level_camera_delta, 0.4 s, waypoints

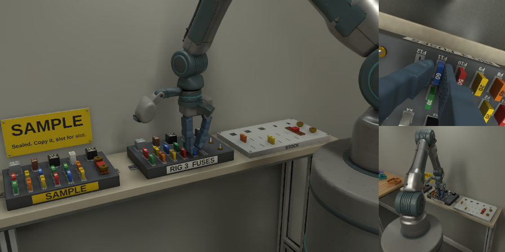R -2 453 1083, 1 100 0, -90 0 -44, 13. Base. Camera 489, -1 34 94, 100 2 0

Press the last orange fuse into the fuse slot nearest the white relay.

R525466521500500500500 B500500500
